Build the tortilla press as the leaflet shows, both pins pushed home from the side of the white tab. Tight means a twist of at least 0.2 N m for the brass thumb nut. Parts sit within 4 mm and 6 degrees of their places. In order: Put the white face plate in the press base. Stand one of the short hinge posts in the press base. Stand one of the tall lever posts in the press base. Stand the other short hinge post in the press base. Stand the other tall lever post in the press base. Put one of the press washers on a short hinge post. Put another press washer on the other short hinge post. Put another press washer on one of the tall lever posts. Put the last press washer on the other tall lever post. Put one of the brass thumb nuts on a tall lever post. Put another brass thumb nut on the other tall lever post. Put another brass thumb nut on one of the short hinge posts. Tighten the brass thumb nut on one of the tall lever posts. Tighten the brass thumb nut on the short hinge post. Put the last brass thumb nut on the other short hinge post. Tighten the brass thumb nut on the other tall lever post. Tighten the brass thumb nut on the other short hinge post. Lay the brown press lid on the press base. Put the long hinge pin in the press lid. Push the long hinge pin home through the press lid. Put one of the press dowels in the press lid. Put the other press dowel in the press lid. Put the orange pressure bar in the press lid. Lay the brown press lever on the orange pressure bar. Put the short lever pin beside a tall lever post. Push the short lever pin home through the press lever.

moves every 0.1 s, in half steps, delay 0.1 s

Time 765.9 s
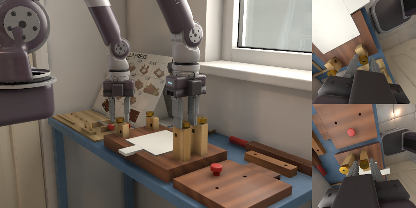C514 R523570467500600501414501450036e486458444 L474583521500600500400500503036e440465510

R508462490500520500505 L483456528500470500500
R521478480500546500500 L467462552500440500500
R533496470500570500504 L454470574500412500500
R542504463498586499500 L448474589500396500500
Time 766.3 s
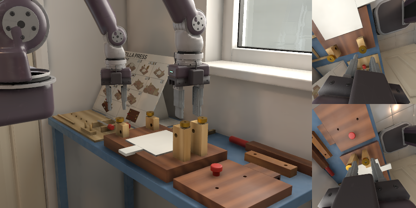C514 R526565464500600501403501474045e486456440 L469574529501600499405500469036e432458515

R546506460498594499503 L445474592501392503500
R547508456498598499500 L441470595501390503500
R545516457498594499500 L441470595502390501500
R535546466500576500500 L441472595502390501500
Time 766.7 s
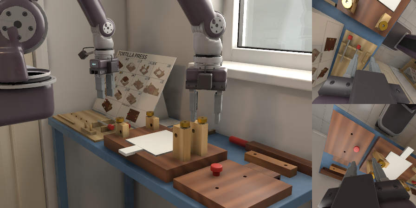C514 R537567455500600500410500543048e493460436 L457568550501600499458500409036e423455525

R525578475500554500500 L443472596501390503500
R511586487499526497500 L449474587501400503500
R501576496499508497503 L455478577501412503500
R497554501 L466484555501436503500
